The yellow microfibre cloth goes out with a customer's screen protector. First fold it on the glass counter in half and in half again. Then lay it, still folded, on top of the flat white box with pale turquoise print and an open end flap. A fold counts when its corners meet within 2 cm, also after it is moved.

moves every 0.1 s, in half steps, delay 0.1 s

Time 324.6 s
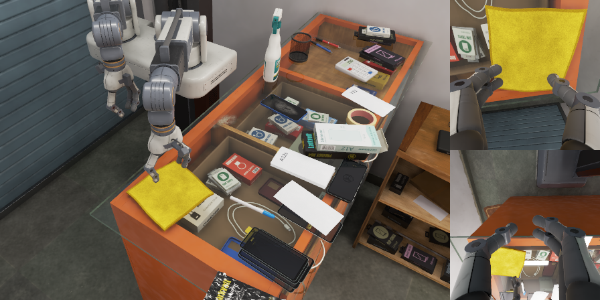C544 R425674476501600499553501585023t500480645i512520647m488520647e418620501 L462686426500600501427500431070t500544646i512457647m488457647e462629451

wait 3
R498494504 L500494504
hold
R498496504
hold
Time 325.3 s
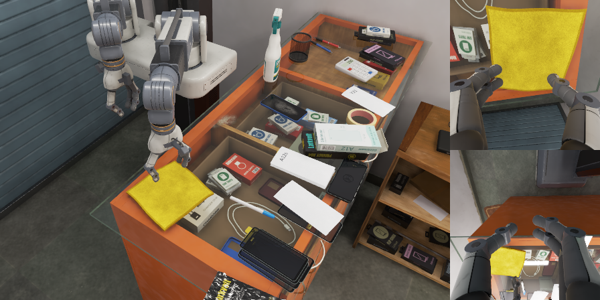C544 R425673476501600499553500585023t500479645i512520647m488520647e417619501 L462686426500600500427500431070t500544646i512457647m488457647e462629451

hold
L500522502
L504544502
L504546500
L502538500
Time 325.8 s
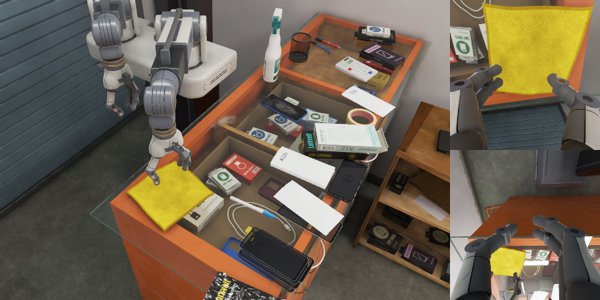C544 R424673477501600499553500585023t500479645i512520647m488520647e417619501 L462691426500600501427500431070t500544646i512457647m488457647e462633451

L500530502
L500522502
L500514502
L500510502
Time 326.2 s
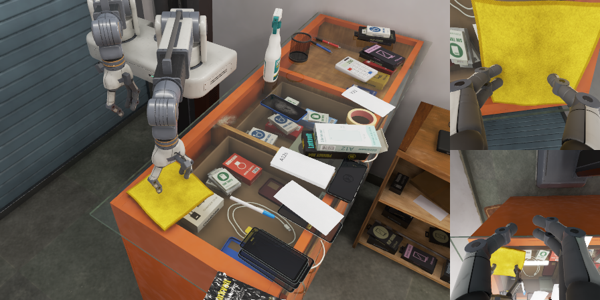C544 R424673477501600499553500585023t500479645i512520647m488520647e417619501 L463698426500600501427500431070t500544646i512457647m488457647e462639451

hold
hold
hold
L498500502
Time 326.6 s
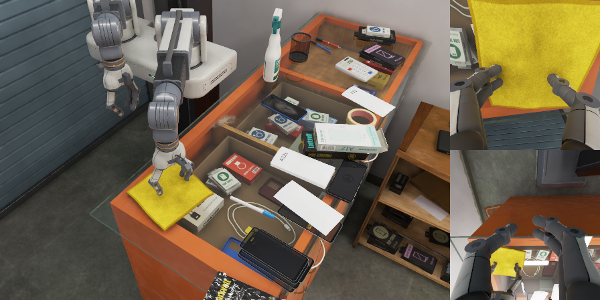C544 R424673477501600499553500585023t500479645i512520647m488520647e417619501 L463700426500600500427500431070t500544646i512457647m488457647e462641451

L498502502
L500502502
L500502504
hold
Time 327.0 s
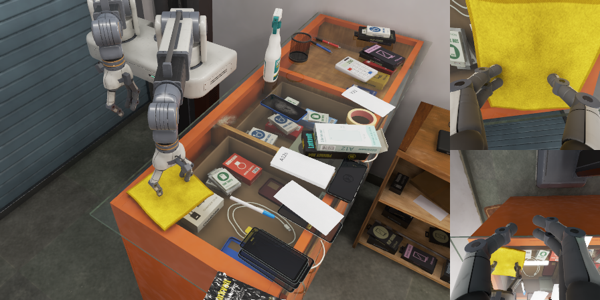C544 R424673477501600499553500585023t500479645i512520647m488520647e417619501 L463701426500600500427500431070t500544646i512457647m488457647e462641451

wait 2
L498500502
L498502502
L500502502
L500502502
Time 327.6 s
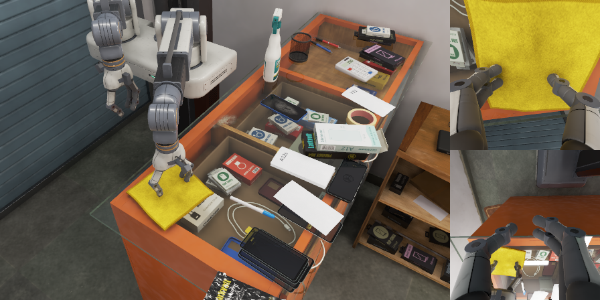C544 R424673477501600499553500585023t500479645i512520647m488520647e417619501 L463702426500600500427500431070t500544646i512457647m488457647e462642451

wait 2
L500502504498496500500
L500502510498494500500t500500499
L498502524500488500500
L498502538500480500500
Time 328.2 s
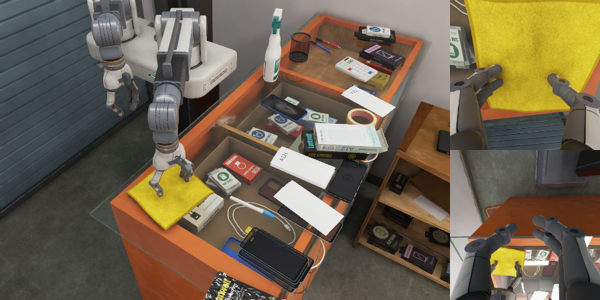C544 R424673477501600499553500585023t500479645i512520647m488520647e417619501 L463702427500600500429500430070t500544646i512457646m488457646e462642452

L500502548500474500500
L500502552500472502500
L500502542500478502500
L500500526500486500500t500498500i500501500m500501500
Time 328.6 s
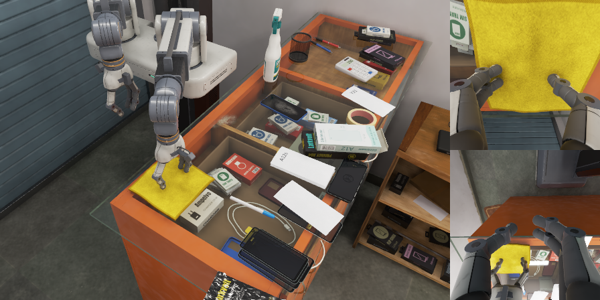C544 R424673477501600499553500585023t500479645i512520647m488520647e417619501 L463702435500600500442500419070t500544645i512457646m488457646e462642460

L500496514t500498501
L500490506t500495501i500504501m500504501
L500476504t500492500i500506500m500506500
L500464502t500476495i500518497m500518497
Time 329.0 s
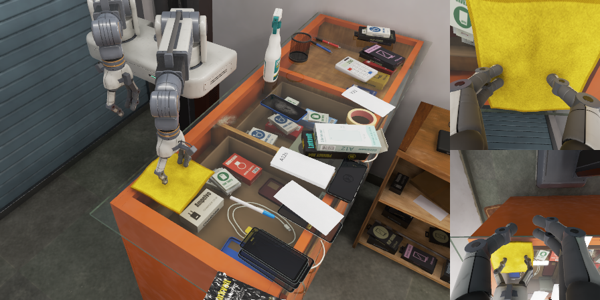C544 R424674477501600499553500585023t500479645i512520647m488520647e417619501 L463701439500600501446501416068t500543645i512458646m488458646e462642464

R500498502 L504462502t500463488i500530493m500530493
R502500500 L514464502t500500501i500501501m500501501
R512504494 L540468500t500507504i500496502m500496502
R524508488 L568470498500500502500t500508505i500498503m500498503
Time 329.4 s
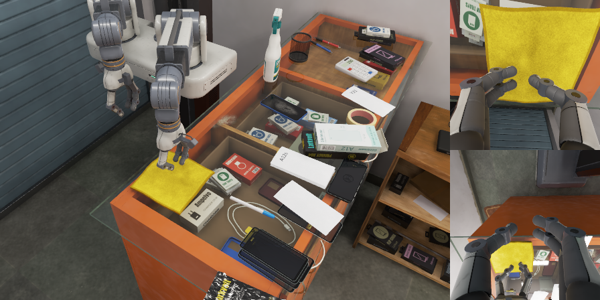C544 R425674476501600499553500585023t500479645i512520647m488520647e418619501 L464694439500600500447500415018t500515640i512480643m488480644e463636464

R536512480 L586472496t500493499i500506499m500506499
R546518474 L588474496t500499501i500502501m500502501
R554522468 L570480498500500500500t500499501i500504501m500504501
R560524462 L544488500t500493498i500507499m500507499
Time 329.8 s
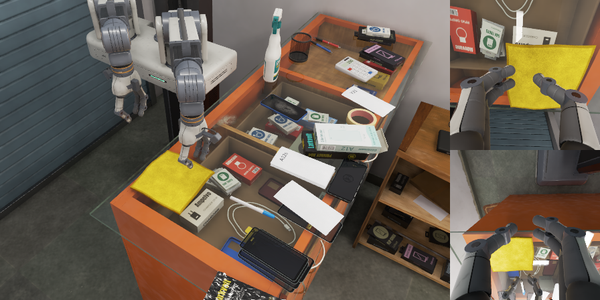C544 R432677472501600499553500585023t500479645i512520647m488520647e424622496 L481688438499600500447500415027t500521644i512477646m488477646e477631462

R566526458 L520494502t500499500i500503500m500503500
R572530456 Lt500492498i500506498m500506498
R576530456 Lt500503502i500499501m500499501
R572528458
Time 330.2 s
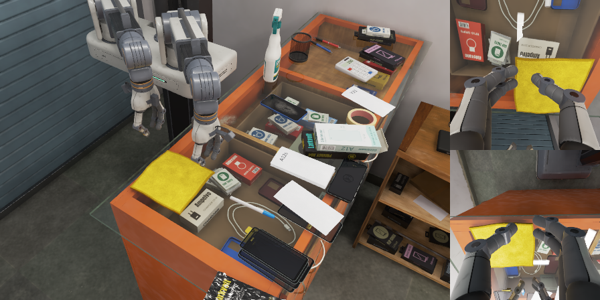C544 R444682464501600499553500585023t500479645i512520647m488520647e437626487 L487687438499600500447500415020t500518644i512481646m488481646e482630462

R544516474
R514504492
Lt500501500i500499500m500499500
hold
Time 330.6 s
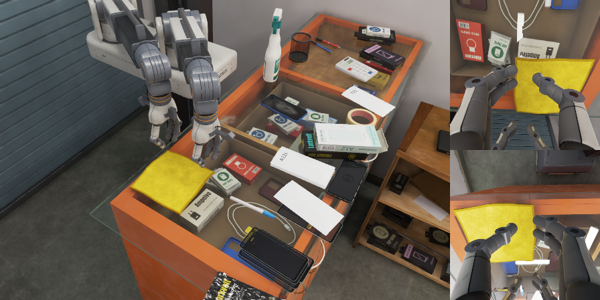C544 R457687456501600499553500585023t500479645i512520647m488520647e446630480 L487687438499600500447500415023t500520646i512481647m488481647e482630462

R498502502 L500502502
R496524498502498498500 L496524500502498498500
R494546496504496498500 L492546502502496496500
R492550496504496498500 L490550502502496496500
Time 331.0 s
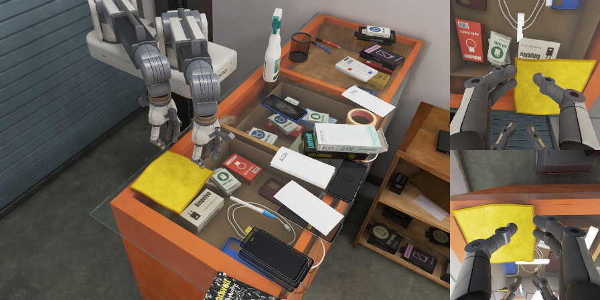C544 R457688457501600499553500585023t500479645i512520647m488520647e445632480 L487688438499600501447500415024t500521646i512480647m488480647e482632461

R494542498 L494542502502496498500
R496532500 L498532502
R498524502 L498524502
R500514502 L498516504
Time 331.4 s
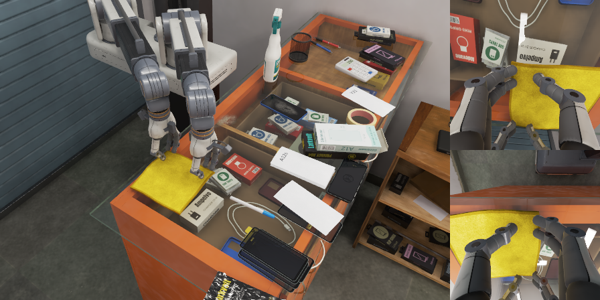C544 R456699455502600501551498586023t500479645i512520647m488520647e444640478 L486699437501600503449503414024t500521646i512480647m488480647e480640461

R500510502 L498508502
Rt500499500 L500504502
hold
hold
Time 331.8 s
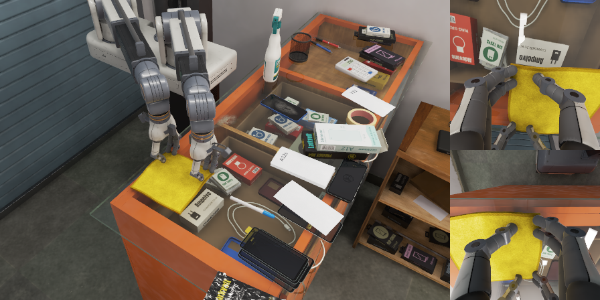C544 R456701455503600501551498586023t500479645i512520646m488520647e444642478 L485702438501600502449502414024t500521645i512480647m488480647e480642461

Rt500504500i500495500m500495500 Lt500495500i500505500m500505500
L500504502
Rm500495500 Li500505500m500505500
Rt500503500i500496500m500496500 Lt500496500i500505500m500505500
Rt500503501i500496501m500496501 Lt500496500i500504500m500504500
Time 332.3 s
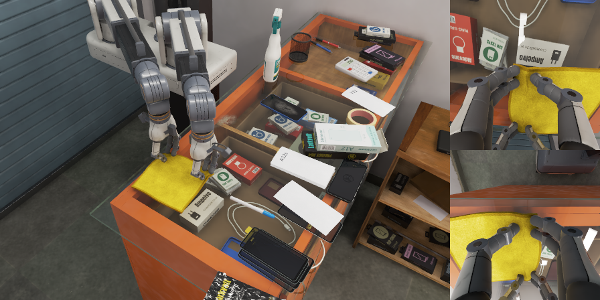C544 R456701455503600501551498586015t500483645i512515646m488515646e444642478 L485702438501600502449502414014t500516645i512485646m488485646e480642461

Rt500503501i500496501m500496501 Li500504500m500504500
Rt500503500i500496500m500496500 Lt500497500i500504500m500504500
Rt500504500i500495500m500495500 Lt500497501i500504501m500504501
Rt500504500i500495500m500495500 Lt500497501i500504501m500504501
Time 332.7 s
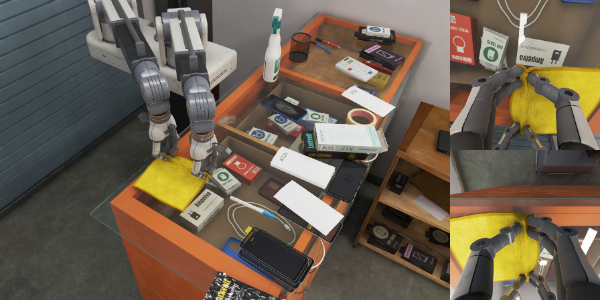C544 R456701455503600501551498586007t500487645i512511646m488511647e444642478 L486702438501600502449502414005t500512645i512490646m488489646e480642461

Rm500495500 Lt500496501i500505500m500505500
Rt500504500i500496500m500495500 Lt500495500i500506499m500506499
R498506502t500499500i500495500m500494500 Lt500500499i500506499m500507499
Rt500500499i500495500m500499500 Lt500501499i500502499m500507499
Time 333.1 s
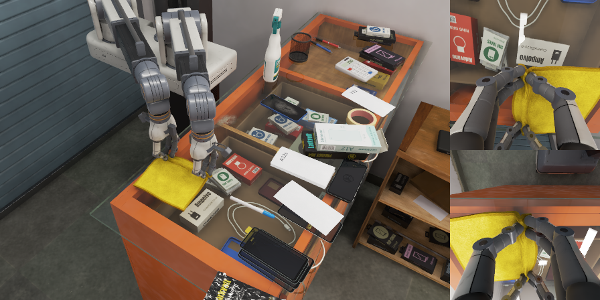C544 R456701455503600501551498586001t500489646i512507647m488507647e444642478 L486702438501600502449503414000t500510646i512492647m488492647e480642461

Rt500500499i500494499 Lm500507499
Rt500508498i500496498m500494498 Lt500492498i500505498m500505498
Rt500514495i500493496m500490496 Lt500486495i500510496m500508495
Rt500518492i500489494m500486494 Lt500481492i500514494m500512493
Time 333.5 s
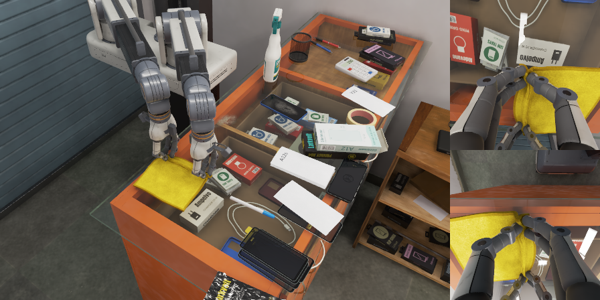C544 R456701456503600501551498586000t500488646i512504647m488505647e444642478 L486702438501600502449503414000t500511646i512494647m488495647e480642461

hold
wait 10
R498498500 L498496498
R496482496 L496482496
R492466492 L494464492t500484492
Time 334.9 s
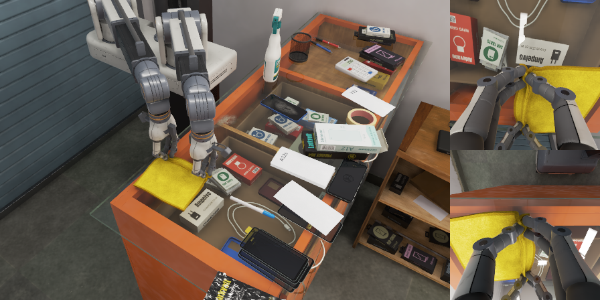C544 R456701455503600501551498586000t500489645i512504646m488504647e444642478 L485701438501600502449503414000t500509645i512494647m488495647e480642461

R490450490 L492450488
R488448488500498498500 L490450486
R488458484 L488458484
R484468480496500496500 L486466480
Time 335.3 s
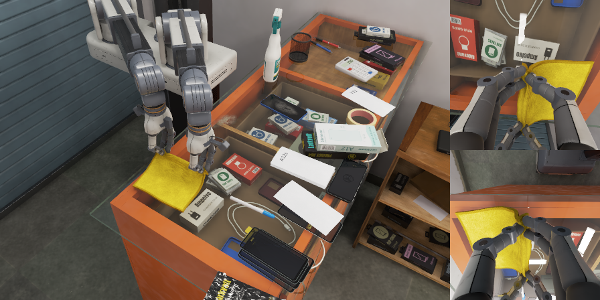C544 R454691452503600501550497587000t500489645i512504646m488504647e443634476 L484692434501600503449503414000t500509645i512494647m488495647e479635458

R482472476494502492500 L484470476
R478476474494500488500 L480474472
R478478470492500486500 L478478468
R480484476494500490500 L482486476
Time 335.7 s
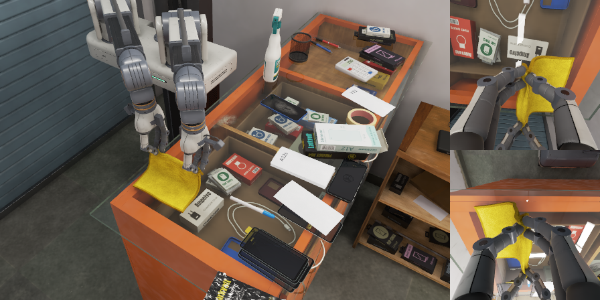C544 R450686446510599498550497587000t500489645i512504646m488504647e437629472 L480686428501600503449503414000t500509645i512494647m488495647e476630452

R490492490496500496500 L492492490
hold
hold
hold
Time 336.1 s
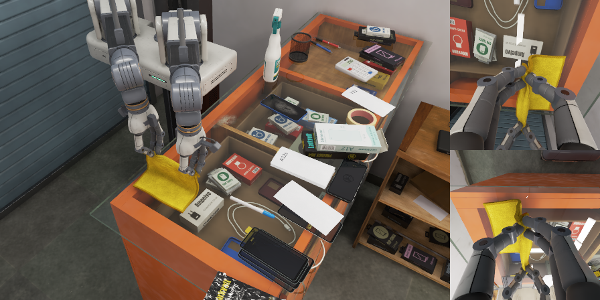C544 R449685443513599495550498587000t500489645i512504646m488504647e433628471 L479685426501600503449503414000t500509645i512494647m488495647e474628449

hold
R490510482494500494500 L492510484498500500500
R480520464490500488500 L484522468496500502500
R478524462490500488500 L482526466496500502500
R484524470490500490500 L486524474
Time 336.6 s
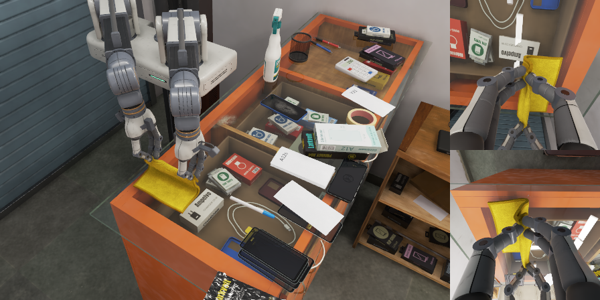C544 R447687441516598492550499587000t500489645i512504646m488504647e429631469 L478687423501600502449502414000t500509645i512494647m488495647e474630446

R490526484 L490526484
R492528492496500496500 L494526492498500500500
R494526496 L496524496
R496520498498500498500 L496520498i500513494
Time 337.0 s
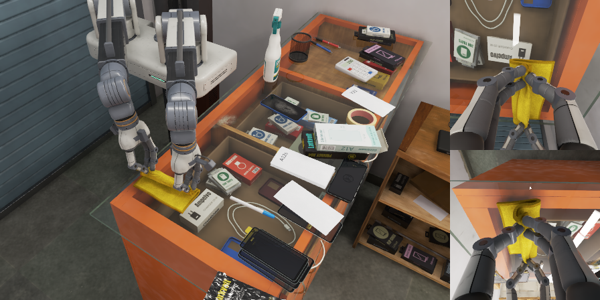C544 R445694434522597487550500587000t500489645i512504646m488504647e425637467 L475694417500600500449500414000t500509645i512494647m488495647e472635442

R498510500t500513494i500493496m500492495 L498510502t500488494i500510495m500509495
Rt500506498i500500499m500499498 Lt500496498i500502498m500501498
Rt500501500i500505500m500504500 Lt500501500i500497500m500496500
Rt500499500i500505500m500504500 Lt500502500i500497500m500496500
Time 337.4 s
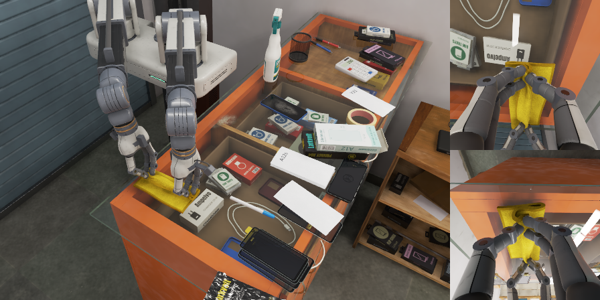C544 R444697433523596487550500587000t500490645i512505646m488505647e424640467 L475697417500600500449500414000t500509645i512493647m488494647e472638442

Ri500504500m500504500 Lm500497500
Rt500496500i500506500m500506499 Lt500505500i500495500m500495500
Rt500496500m500505500 L498496502
R498496504m500503500 Li500497500
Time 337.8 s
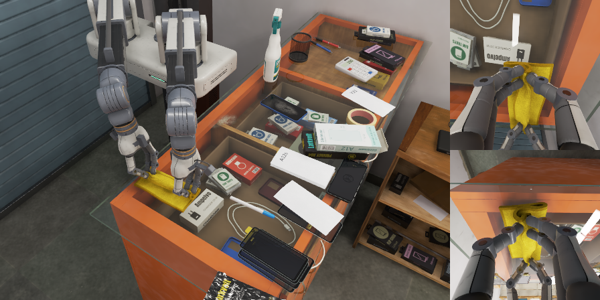C544 R444697434523596487550500587005t500488645i512510646m488510646e424640467 L475697417500600500449500414005t500512645i512490647m488490646e472638442

hold
Rt500496500i500504500m500504500 Lt500504500i500496500m500496500
R500496502 L500496502m500496500
R500494502t500496500i500504500m500504500 L500494502i500496500m500496500
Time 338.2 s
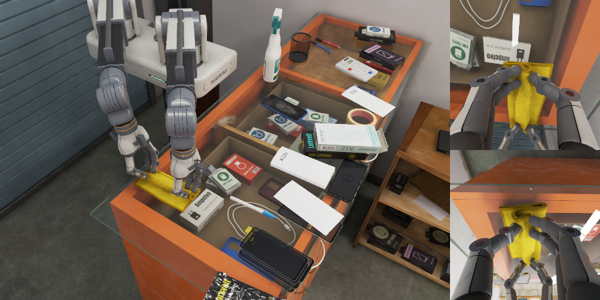C544 R444697434523596487550500587013t500485645i512514646m488514646e424640467 L475697417500600500449500414012t500515645i512486647m488486647e472638442

R498490500500500498500t500496500i500504500m500504500 L498490500t500504500i500496500m500496500
R496484498498500496500t500496500i500504500m500505500 L496484498t500504500i500496500m500496500
R494478496496500496500t500496500i500504500 L494476496t500504500i500496500m500496500
R492470494496500494500t500497500m500503500 L492470494t500503500i500496500m500496500
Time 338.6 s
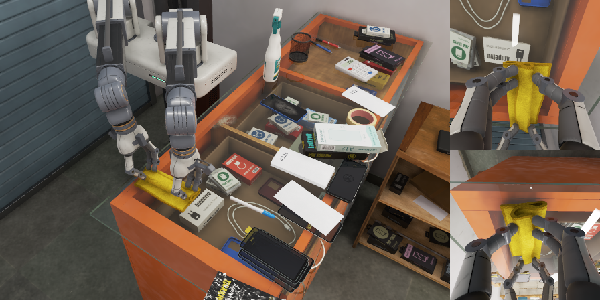C544 R444695433524596486550500587023t500479645i512519646m488519646e423639466 L475696416500600500449500414022t500520645i512481647m488481647e472637442

R492464492496500492500m500502500 L492464492
R494462494496500494500i500502500m500502500 L494462494t500502500
R494460496496500494500t500499500 L496458496t500501500
R496460498496500494500 L496460498t500501500m500499500
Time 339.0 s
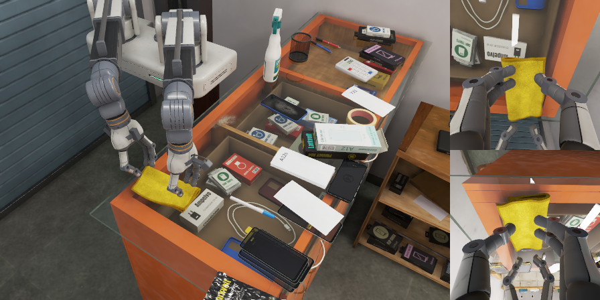C544 R443690431528595484550500587028t500477645i512522646m488522646e420634466 L473690415500600500449500414028t500523645i512478647m488478647e471631439

R494472504 L496472500
R492484508500500500500 L496484502500502500500t500501500i500499500
R482488518502500502500 L496494504500506500500
R470490530504500504500 L496496506500508500500m500499500
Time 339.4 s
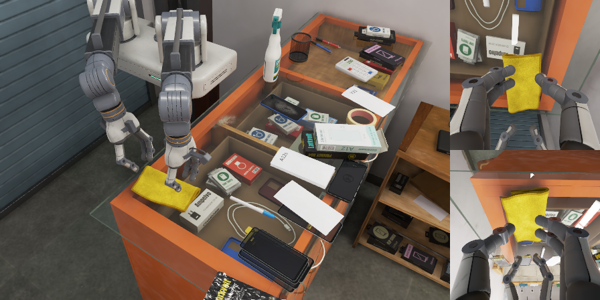C544 R442683431531593482550500587030t500476645i512523646m488523646e418629467 L473684414500600500449500414030t500524646i512477647m488477647e470627439

R458492542504500508500 L494498508500512500500
R448494550504500510500 L492498508500518500500t500501500i500499500m500499500
R440494558506500510500 L492498508500522500500
R432494564508500512500 L490496510500526500500t500501500m500499500
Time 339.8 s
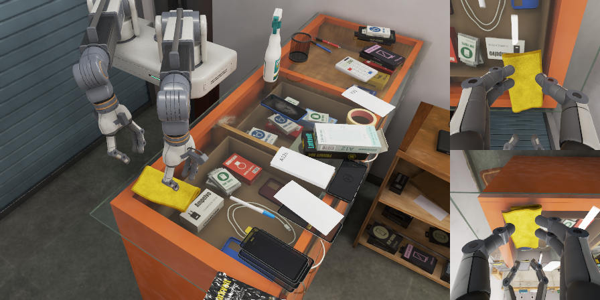C544 R435682437527595484550500587030t500476645i512523646m488523646e413628473 L472684414500600500443500418032t500525646i512476647m488476647e469627439

R428494568508500512500 L488496512500530500500
R426494570508500514500 L486498512500532500500t500501500i500499500
R428494570508500514500 L486498512498534500500
R432496566508500512500 L486500512498536500500m500499500
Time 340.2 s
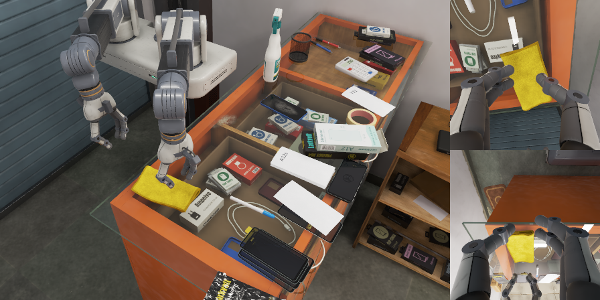C544 R418681453517598490550500587030t500476645i512523646m488523646e404626484 L469684416500600500425500434034t500526646i512475647m488475647e467627441

R438496560508500512500 L484500512500536500500
R442496554506500510500 L484500512500536500500
R448496548506500510500 L486498514500536500500
R454496546506500508500 L486498514500536500500t500501500i500499500
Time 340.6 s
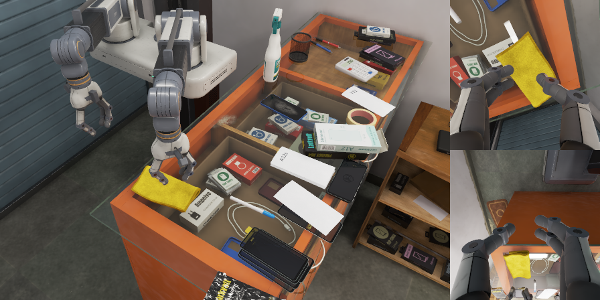C544 R404681465509599495550500587030t500476645i512523646m488523646e397625494 L466684418500600500410500456035t500526646i512475647m488474647e465627443

R460496540504500508500 L486500512500536500500
R466498534504500508500 L486500512500536500500
R470498528504500506500 L486500514500536500500
R474498526502500504500 L484500514500536500500m500499500
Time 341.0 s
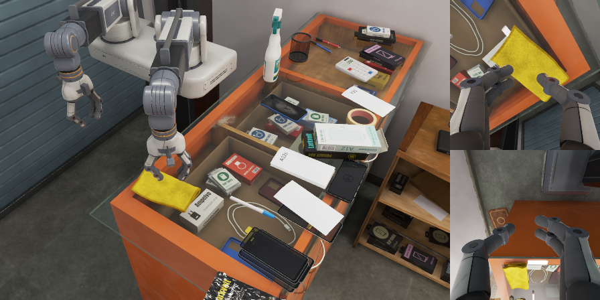C544 R395681474503600498550500586030t500476645i512523646m488523646e392625500 L463685421500600500402500482036t500527646i512474647m488474647e462628445

R480498522502500504500 L484500512500536500500
R486496516 L486500512500536500500
R490496510502500502500 L486500512500536500500
R494498508 L486500514500536500500i500499500
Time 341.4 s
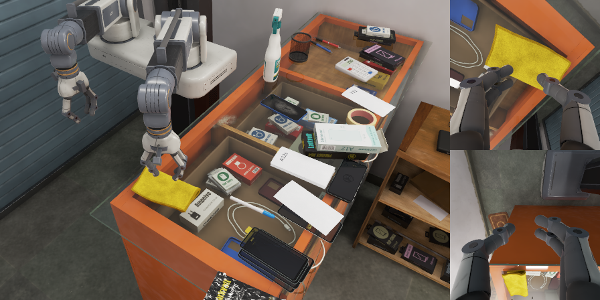C544 R390681478501600499550500587030t500476645i512523646m488523646e390625503 L460685423500600500400500509037t500527646i512474647m488474647e460629448

L486500514500536500500
L486502512500536500500
L486502512500536500500
L486500512500534500500
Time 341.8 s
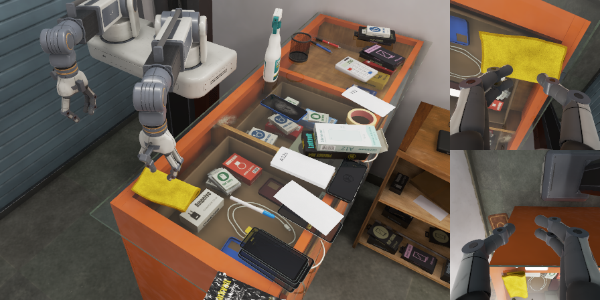C544 R389681479500600500550500587030t500476645i512523646m488523646e389625503 L457686425500600500407500536037t500527646i512473647m488473647e457629450

L492498510500522500500
hold
L500498502
hold
